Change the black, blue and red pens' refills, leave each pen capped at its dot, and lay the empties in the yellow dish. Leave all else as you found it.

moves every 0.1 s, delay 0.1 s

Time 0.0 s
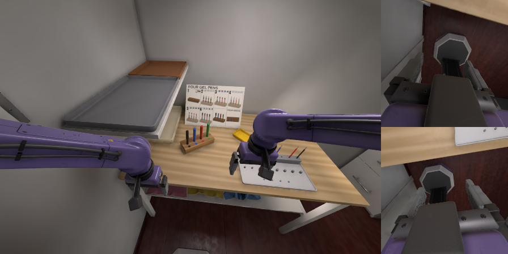C541 R548604310500600500600500493094e589512246 L464618299500600500600500493094e411512259

hold
B495500497
B482500488
B466501477
B453501468
R501497493 B449502466
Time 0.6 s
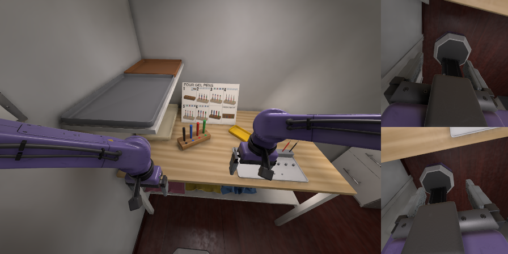C541 R548604309500600500600500493094e589512245 L464618299500600500600500493094e411512258

B453501469
B465501477
R499502505 B482500489
R499502506
hold
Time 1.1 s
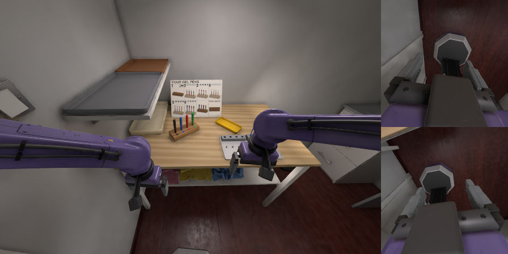C541 R548604310500600501600500493094e589512247 L464618300500600501600500493094e411512259

hold
hold
hold
hold
hold
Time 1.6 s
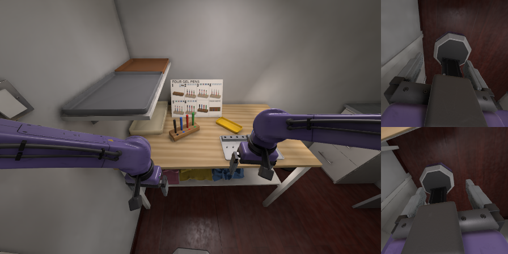C541 R548604310500600500600500493094e589512247 L464618300500600500600500493094e411512259

hold
R500496500e500497500 L500497500e500497500
R500489499e500490500 L500489499e500490500
R500480500e500481500 L500480500e500481500
R500472500e500475499 L500472500e499475498
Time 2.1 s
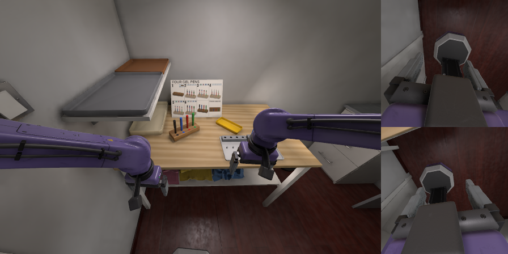C541 R548603310500600500600500493094e589512246 L464618299500600500600500493094e410512258

R500468500e500472497 L500468500e498472496
R500468500e500472497 L500468500e498472497
R500471499e500472499 L500471500e499473499
R500472500e500473500 L500472500e500473500
R500474500e500473500 L500473500e500473500
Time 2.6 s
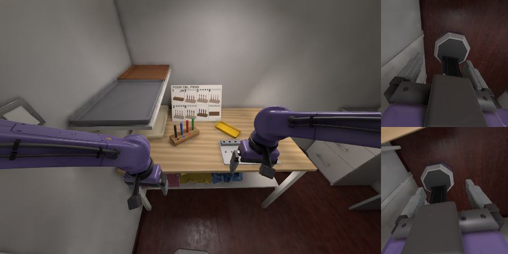C541 R548602310500600500600500493094e589512245 L464616299500600500600500493094e410512258

R500474500e500473501 L500474500e501473500
R500479500e500473503 L500478500e502473504
R500486499e500480503 L500486499e503480505
hold
L500499500
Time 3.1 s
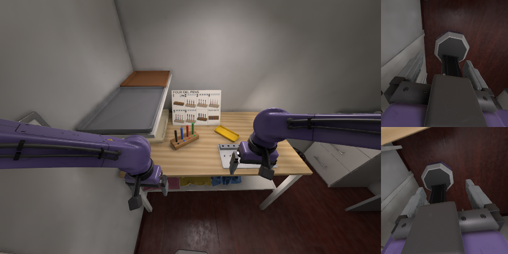C541 R548604310500600500600500493094e589512246 L464618299500600500600500493094e411512259

hold
hold
hold
Le495503502
Le483511510
Le471521517
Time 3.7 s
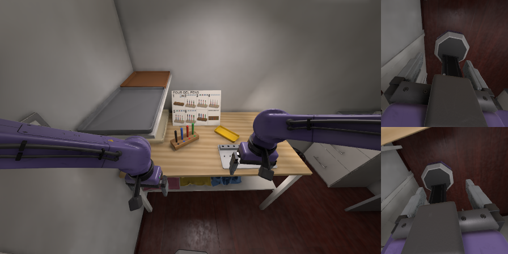C541 R548604309500600500600500493094e589512246 L464618299500600500600500493094e409513260

Le464529522
Le463534524
Le464538523
L495501501500500500500
hold
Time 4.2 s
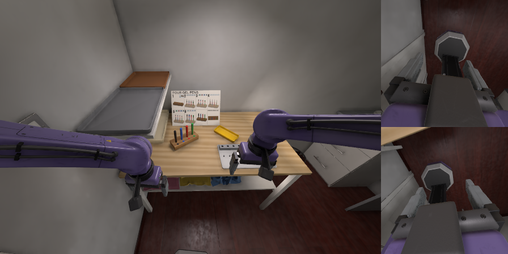C541 R548604310500600500600500493094e588512246 L464618299500600500600500493094e402518264

hold
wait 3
L499502501
L502504503500501497500
L508509506500503494500e504501507
L514513510500505491500e506502511
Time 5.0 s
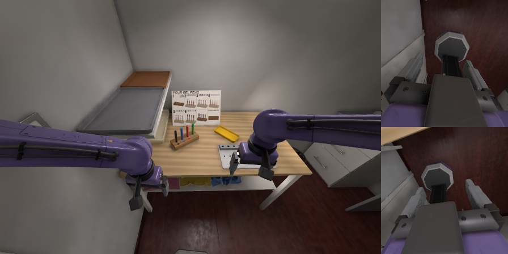C541 R548604310500600500600500493094e588512247 L465619300502600500600498492094e402519265

L518518514501506488500e511501515
L524522518503507485500e511503519
L529525521505509483500e513505522
L531527526508510481500e515507525
L530529530511511481500e517509527
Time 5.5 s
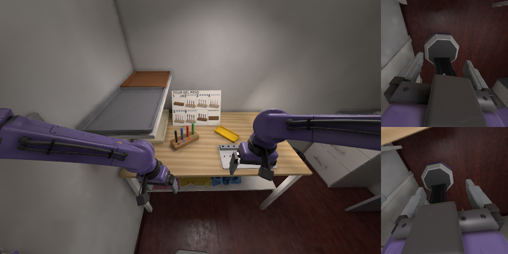C541 R548604309500600500600500493094e589512246 L475628307522597502596479480094e408520273

L528529534514511480500e518511529
L525529537518512481500e519513530
L522528539522512482500e520515530
L518527539525511484500e522517530
L514525538526511486500e522519529
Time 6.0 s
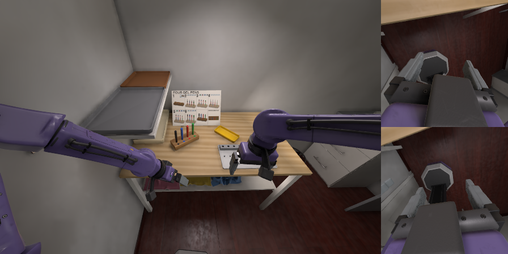C541 R548604309500600500600500493094e589512246 L486640322548586519583463458094e416526286

L508523535528509489500e522520527
L505520533528509491500e522521525
L501517528528507493500e521521523
L499513525526506495500e519521520
L497510520523505496500e517518517
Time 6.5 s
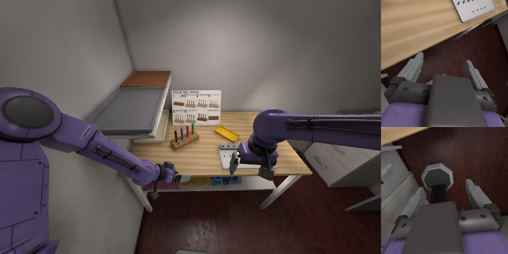C541 R548604309500600500600500493094e589512246 L488649335562567541572473435094e424535296

L497508516520504498500e514516514
L497506512517503498500e512515512
L497505509513501499500
hold
L499501502504500500500
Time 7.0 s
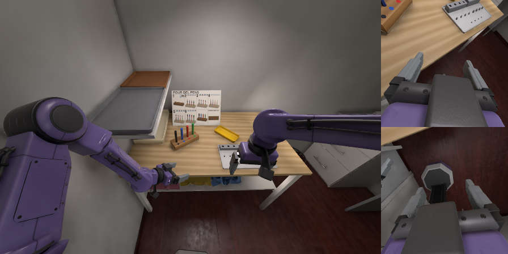C541 R548604309500600500600500493094e589512246 L487651340565555552568487428094e428541301

hold
hold
hold
R499500503500498498460 L506500497499500495460
R498501506499497496460e498502511 L515500493498501489460
R498503511498493493460e496504520 L529498486497502479460
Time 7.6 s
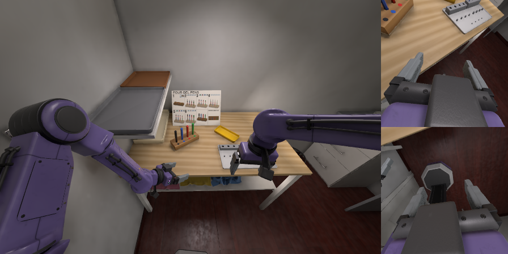C541 R548604310501600500600499494058e588512247 L488651340567553552568486428077e427543302

R497505516498490491476e491505526 L542496479497504469465
R496507523498486489500e481504532 L555490472501508458500
R492509528497483487500e472505536 L561483465507511450500
R488511531498481487500e468507538 L555476462517510447500
R484512531498480489500 L542473464526504448500
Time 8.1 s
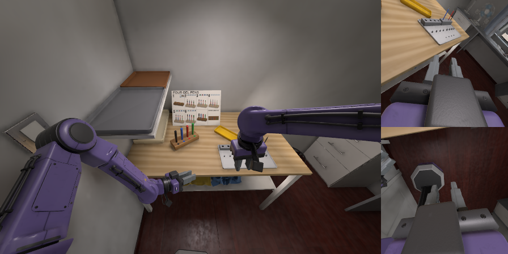C541 R546606318516599498598485511030e581514260 L508648330588513545546458422026e420571309

R480512530499481491500 L524474472534491455500
R478512528499481494500 L509479481537477463500
R475512526500483496500 L496487495533462473500
R473512525500483498500 L486494508527451483500
R471511524500485499500 L478500520516443492500
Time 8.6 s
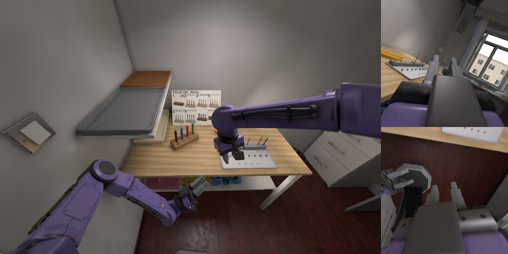C541 R538611330526596502589475537030e570519273 L516639321566445551545475414026e422612300

R469511523500486501500 L473505529506440499500
R468511522500487502500 L467509535495439505500
R467510521500488504500 L462513539486441508500
R467509520500490505500 L457518541476444509500
R466509520500492506500 L454522541469448508500
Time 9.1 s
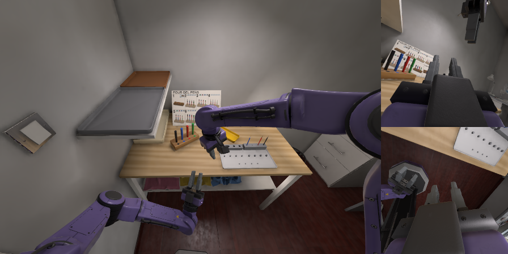C541 R525616339524597506581477554030e562526282 L504641334510444582595480475026e426631286

R466508520500494508500 L452527538461453506500
R465508520499495509500 L451530535455458503500
R465507520498497510500 L454532529449466497500
R465507519497499511500 L459532524447473491500e500501499
R469507518497500511500 L469527517451482486500e496497502
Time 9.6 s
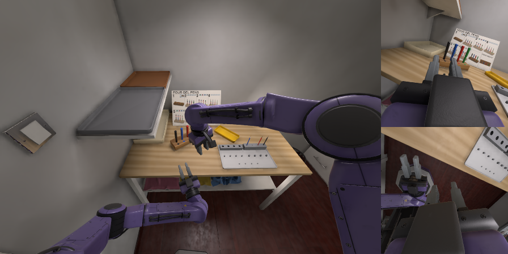C541 R511619348513599505578486560030e556534289 L484652349456496590590493543026e428635281

R474506515497502510500 L479520512459489483500e494496503
R482505512497502508500 L489512507470495484500
R487503508498502506500 L495506504480498487500
R493502505499502504500 L499503502489499492500
hold
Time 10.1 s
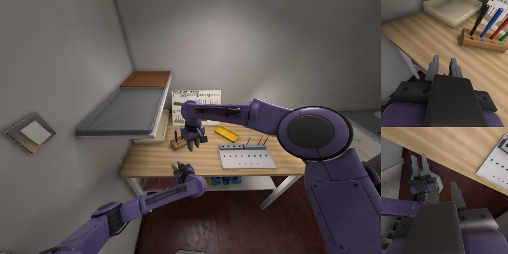C541 R502622353501600501580499559030e554541293 L477659353450547573583500556026e426633282

hold
R500500500500500500500
hold
hold
hold
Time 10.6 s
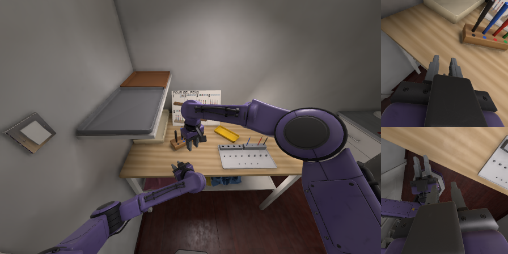C541 R501622353500600500581500559030e554542293 L477660354451550572583500556026e426633282

B504500500
B514500501
B529500503
B544500505
B554501507
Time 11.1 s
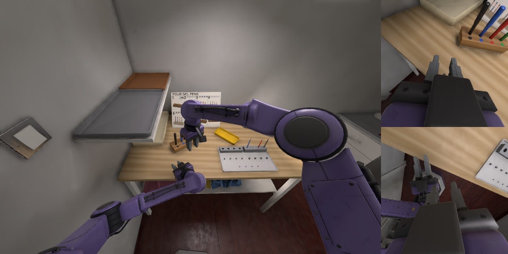C540 R501621354500600501581499559030e554542295 L477659355451549572583500556026e426633284

B559501507
B558501505
B553500503
B543500503
B530500502
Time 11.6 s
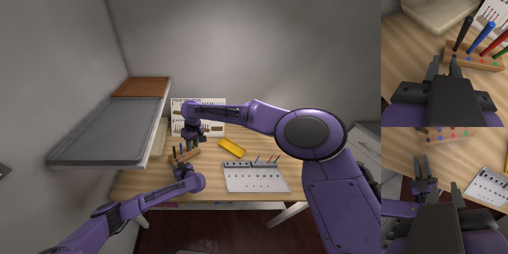C541 R501622353500600500581500559030e554542292 L477660353451550571583500556026e426633281

B514500502
hold
hold
hold
hold
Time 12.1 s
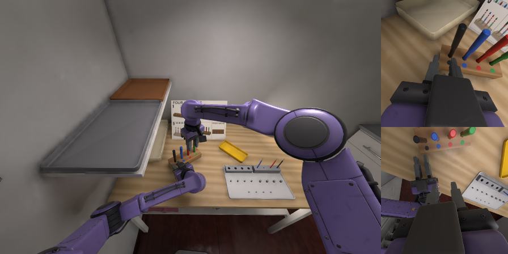C541 R501621354500600501581499559030e554542294 L477659354451550572583500556026e426633283

hold
hold
hold
hold
hold
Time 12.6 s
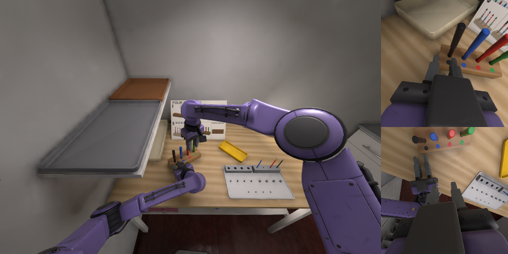C541 R501622353500600500581499559030e554542293 L477659354451550572583500556026e426633283

hold
L500504505
L500509508500501500500
L500514514
L500517518500502500500
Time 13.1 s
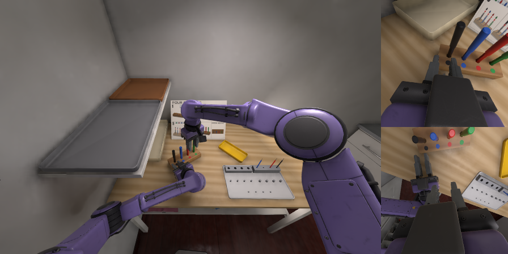C541 R501622353500600500581499559030e554542293 L477662356451550572583500556026e427633283

L499517521500502500500
L496514522500502499500
L492509522500502499500e501500500
L489504521e498499500
L489501519e498499501
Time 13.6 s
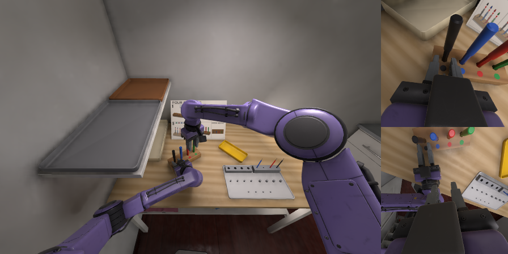C541 R501622353500600500581499559030e554542293 L475667365453550573584500554026e428633283

L490500516
L493500510
L496500505500500500474
hold
hold
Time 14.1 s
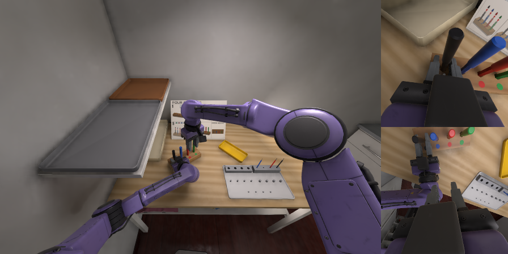C541 R501622353500600500581499559030e554542293 L472667369453550573584500554012e428633284

hold
L500498500
L500491500
L500482500
L500472500
L502468497e496494506
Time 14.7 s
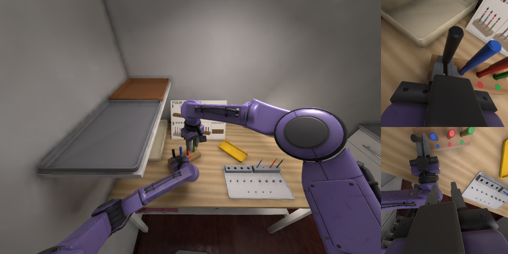C541 R501622353500600500581499559030e554542293 L472664369453550573584500554011e426631285

L512474483e501497503
L524484469500502500500e505502499
L537493465500513501500e500506494
L546497471500526501500e492508489
L552499481500539500500e481506487
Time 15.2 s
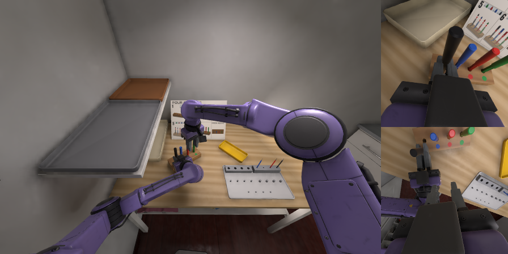C541 R501622353500600500581500559030e554542293 L480656361459550576588500548011e426632284

L554500488500546500500e474503487
L555501492500549499500e471499490
R500501500 L552501492500548499500e472496493
R503503499 L542501493500539499500e477494496
R506507499500501500500 L530500494500528499500e484495499
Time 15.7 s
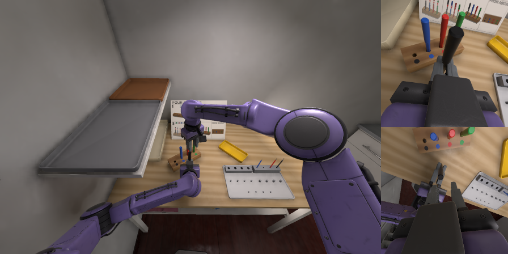C541 R501622353500600500581499559030e554542293 L502656356510550586599501487011e416632281

R510512498 L517500496500516499500
R513516498
R513516498499501500500
R511514498
R507509498
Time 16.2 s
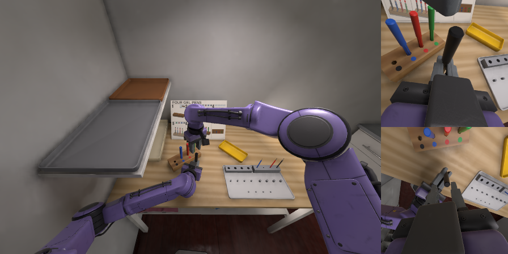C541 R505627353500600500582500558030e557542293 L507655355527550583595500469011e414631281

R503504499500501500500
R501501499
hold
hold
hold
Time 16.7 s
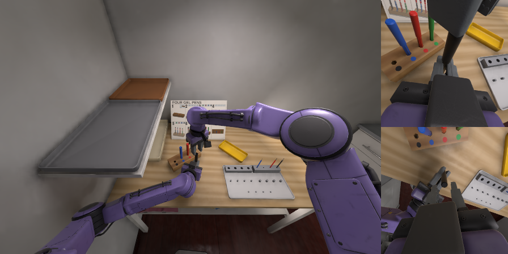C541 R507629352500600500582500557030e558542294 L507655355527550583595500469011e414631281

R500505500
R500510500
R500517500
R500519500
R500519500
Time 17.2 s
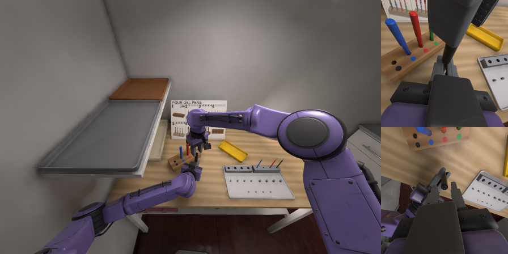C541 R507633352500600500582500557030e557544294 L507655355527550583595500469011e414631281

R500517500
R500511500
hold
hold
hold
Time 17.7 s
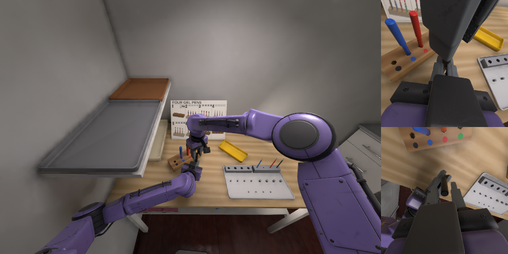C541 R506637352500600500582500557030e556546295 L507655355527550583595500469011e414631281

R500500500500500501470
hold
hold
hold
R500498500
R500495500
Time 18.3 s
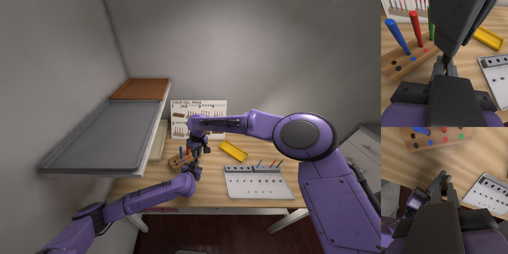C541 R506637352500600500582501557016e557546295 L507655355527550583595500469011e414631281

R500490500
R500486500
R500478500 L500501500
R500471499
R500467499e505487494
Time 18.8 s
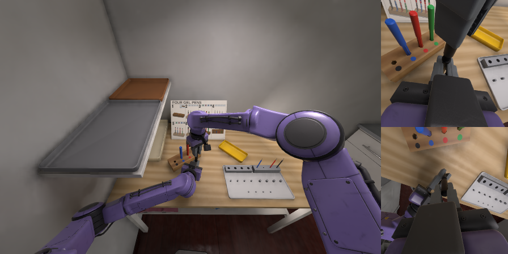C541 R506631352499600500582501557016e557543294 L507656355527550583595500469011e414631281

R500470499
R500478499
hold
hold
hold
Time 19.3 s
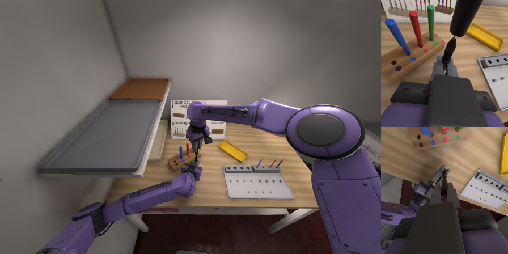C541 R506623352500600500582501557016e559540292 L507656355527550583595500469011e414631281

hold
R509501498
R520501495
R540503491501500499500
R556505487e543486487
R567513484
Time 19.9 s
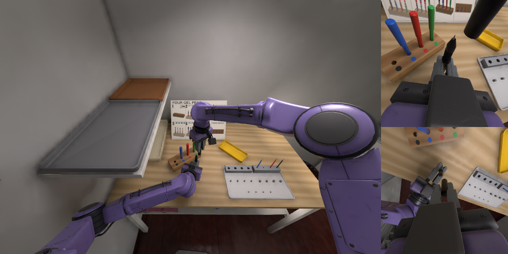C541 R514623350500600500582500557016e567536290 L508656355527550583595500469011e414631280

R568524483499500500500
R557542485
R541558489e524519505
R523571494e509530516
R510576497e498536521
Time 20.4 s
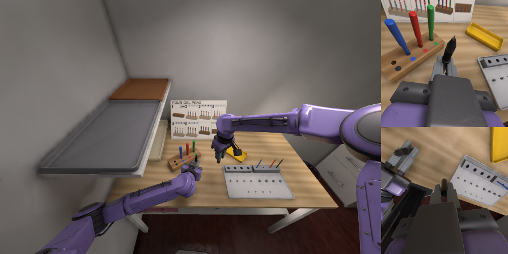C541 R537638345500600500582500557016e581540289 L507656355527550583595500469011e414631281

R503576499e491539523
R500572500e488540521
R500558500
R499542500
R499527500
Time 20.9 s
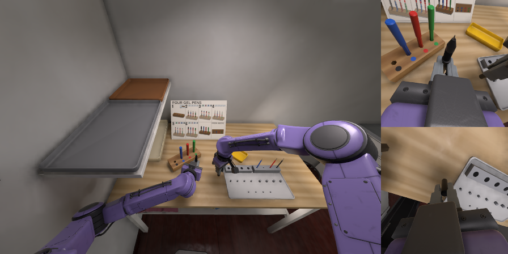C541 R539667344500600499582500557016e577555297 L507656355527550583595500469011e414631280

R499518500
R500510500
hold
hold
hold
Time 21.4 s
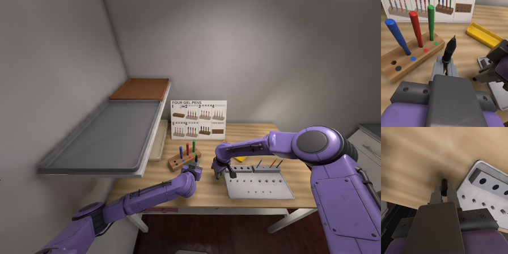C541 R539673344500600500582500557016e576558298 L507656355527550583595500469011e414631281

R500500500500500500515
R500500500500500500511
hold
hold
R500499499
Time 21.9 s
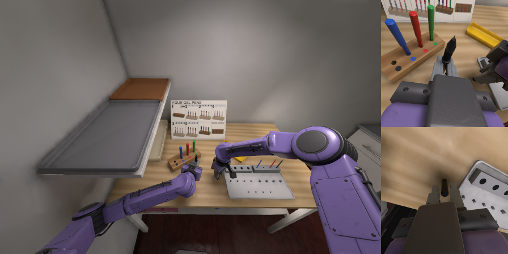C541 R539673344500600500582500557027e576558298 L507656355527550583595500469011e414631281

R500493500
R500483500500500500495
R500467500
R500452500e511471487
R500440499e513466483
R499433500e513464480
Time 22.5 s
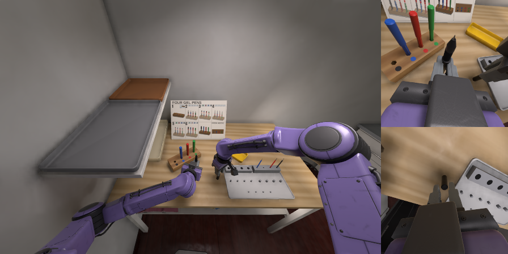C541 R539662344500600500582500557022e579549294 L507656355527550583595500469011e414631280

R496429500e510464478
R493430501500501500500
R485440503500509500500
R478453505499519500500
R473468506499532500500
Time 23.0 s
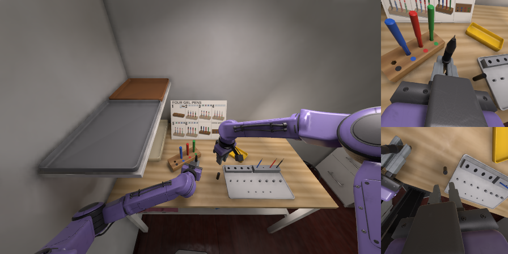C541 R536635345500600501585500553022e579536287 L507656355527550583595500469011e414631281

R470479507499540500500
R467488508500546500500e461492502
R465493509500548500500
R462497509500548500500
R461499509500548500500 L500500500
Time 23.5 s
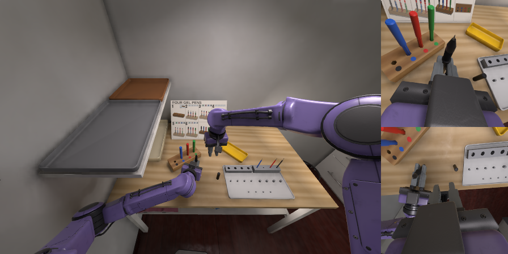C541 R523627348500600500600500496022e563532287 L507656355527550583595500469011e414631281

R461500509500547500500
R463501509501544500500
R470504507501535500500
R479509505501525501500
R488514503500514501500
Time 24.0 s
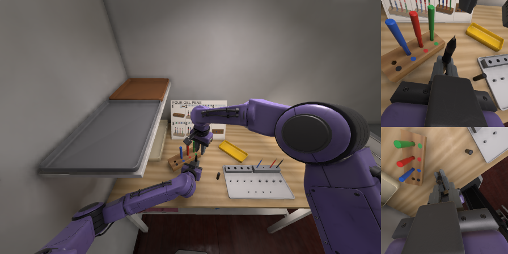C541 R509628352501600500580499440022e547535288 L508656355527550583595500469011e414631281

R495516502
R499512501e500507504
Re502503503
hold
R500500499
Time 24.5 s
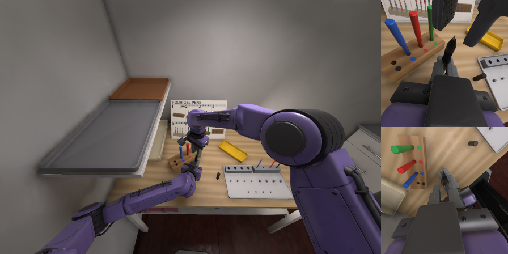C541 R507633352500600500574500433022e545538289 L507656355527550583595500469011e414631280

hold
hold
R500504500
R500509500
R500514499500501500500
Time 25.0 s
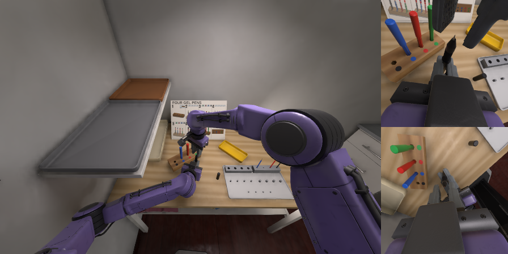C541 R507634352500600500574500433022e545539290 L507656355527550583595500469011e414631281

R500516499
R500515499
R499513500
R500508500
hold
